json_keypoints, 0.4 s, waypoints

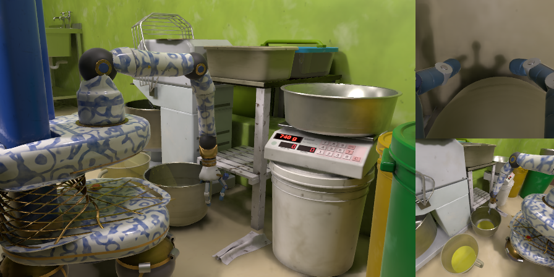R 506 -22 135, 0 -9 -100, -89 45 -5, 65, tips 0 -41 147, 35 21 147, -34 20 147. Camera -413 -1027 769, 64 72 -26, 75 -66 1
{"arm": {"points": [505.1, -10.9, 254.4, 543.4, -41.2, 136.8, 467.9, -2.7, 133.0], "thumb": [0.0, -40.9, 146.8], "index": [35.4, 20.8, 146.8], "middle": [-34.1, 19.6, 146.9]}}

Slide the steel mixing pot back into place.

{"arm": {"points": [503.0, -44.9, 253.9, 534.2, -72.1, 136.1, 472.9, -40.5, 132.8], "thumb": [0.0, -41.5, 146.1], "index": [35.4, 20.6, 146.8], "middle": [-23.3, 10.7, 143.4]}}
